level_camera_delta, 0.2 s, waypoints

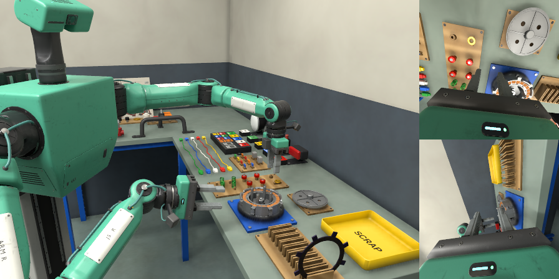R 24 437 775, 95 16 26, -16 99 -5, 40. L 231 471 1055, 0 100 -1, 27 0 -96, 38. Base. Camera 585, 0 33 95, 100 0 0

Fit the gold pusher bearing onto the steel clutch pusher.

R500500500500500500500 L519519540501500500500 B500500500
